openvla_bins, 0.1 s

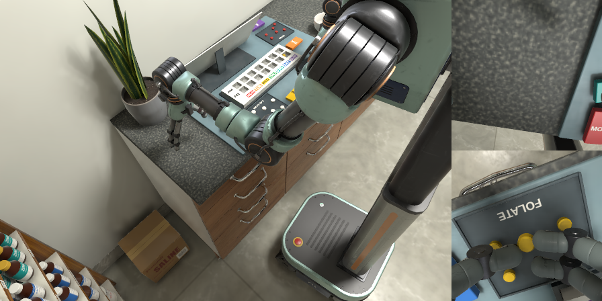R 377 -351 1237, 8 58 81, -88 42 -22, 7, tips 0 -12 129, 12 13 130, -12 11 130. L -117 -68 1033, 13 56 82, 60 -70 39, 126, tips 0 75 145, 12 -74 147, -12 -74 147. Base. Camera 918, -13 -56 -82

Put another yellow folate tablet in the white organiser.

109 124 133 125 113 105 9 128 128 128 128 128 128 128 128 128 128 128 128 128 128 128 255 128 128 128 128 128 128 128 128 128 128 128 128
